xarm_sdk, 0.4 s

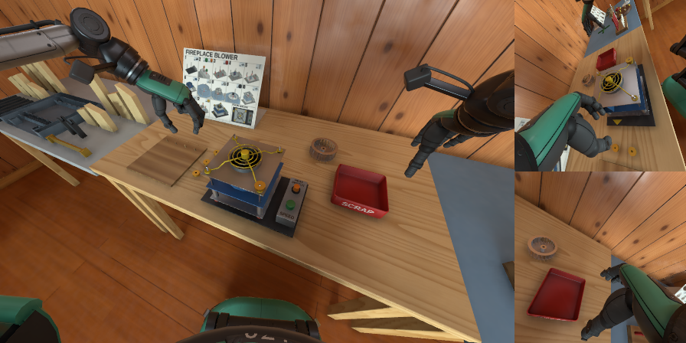R 441 -322 221, 0 0 -100, 82 -57 0, 96, tips 15 -12 123, 21 106 124, 4 106 125, -13 107 122, -28 104 102. L 509 225 226, 2 1 -100, -17 99 0, 40, tips 15 -19 124, 24 -75 126, 6 -74 125, -10 -40 66, -21 -40 59. Base. Head 4 41. Camera 140 6 487, 66 5 -75, 7 -100 -1
right.set_servo_cartesian([440.7, -322.4, 220.5, -179.8, 0.1, 55.1])
right.set_gripper_position(850)
right.move_thumb(15.0, -12.0, 123.1)
right.move_index(21.1, 105.6, 124.2)
right.move_middle(4.0, 106.2, 125.3)
right.move_ring(-12.5, 106.7, 121.6)
right.move_little(-28.1, 104.4, 102.2)
left.set_servo_cartesian([509.4, 225.3, 226.0, 179.8, 1.3, -170.4])
left.set_gripper_position(356)
left.move_thumb(14.7, -19.1, 124.0)
left.move_index(24.1, -74.7, 125.6)
left.move_middle(5.7, -73.9, 125.1)
left.move_ring(-10.0, -39.9, 65.8)
left.move_little(-21.3, -39.8, 59.0)
base.move(0.0, 0.0, 0.0)
head.move(4.0, 41.1)

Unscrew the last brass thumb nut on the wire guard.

right.set_servo_cartesian([440.9, -322.8, 220.5, -179.8, 0.1, 55.1])
left.set_servo_cartesian([460.2, 146.0, 232.3, 179.6, 0.7, -212.9])
left.set_gripper_position(353)
left.move_thumb(14.8, -19.4, 124.0)
left.move_little(-21.2, -39.3, 59.4)
base.move(0.1, 0.0, 0.0)
